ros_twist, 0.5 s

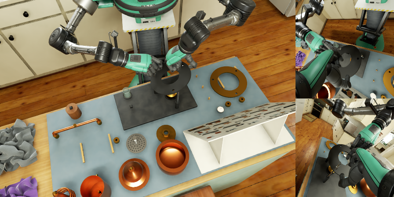R 433 -24 207, -3 34 -94, 15 93 33, 34, tips 15 13 110, 15 81 111, 6 44 75, -10 41 66, -21 39 59. L 467 98 250, 10 31 -94, 42 85 33, 34, tips 15 -13 110, 15 -80 111, 6 -43 74, -10 -40 66, -22 -39 59. Base. Camera 1000 -46 929, -52 -1 -85, 10 99 -7

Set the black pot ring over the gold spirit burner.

right_twist: {linear: {x: 0.014, y: 0.017, z: -0.038}, angular: {x: 0.00, y: 0.00, z: -0.02}}
right_gripper: {position: 0.034}
right_thumb: {thumb_x: 0.000, thumb_y: 0.000, thumb_z: 0.000}
right_index: {index_x: 0.000, index_y: 0.000, index_z: 0.000}
right_middle: {middle_x: 0.000, middle_y: 0.000, middle_z: 0.000}
right_ring: {ring_x: 0.000, ring_y: 0.000, ring_z: 0.000}
right_little: {little_x: 0.000, little_y: 0.000, little_z: 0.000}
left_twist: {linear: {x: 0.006, y: 0.010, z: -0.041}, angular: {x: 0.00, y: 0.00, z: 0.00}}
left_gripper: {position: 0.034}
left_thumb: {thumb_x: 0.000, thumb_y: 0.000, thumb_z: 0.000}
left_index: {index_x: 0.000, index_y: 0.000, index_z: 0.000}
left_middle: {middle_x: 0.000, middle_y: 0.000, middle_z: 0.000}
left_ring: {ring_x: 0.000, ring_y: 0.000, ring_z: 0.000}
left_little: {little_x: 0.000, little_y: 0.000, little_z: 0.000}
cmd_vel: {linear: {x: 0.000, y: 0.000}, angular: {z: 0.000}}
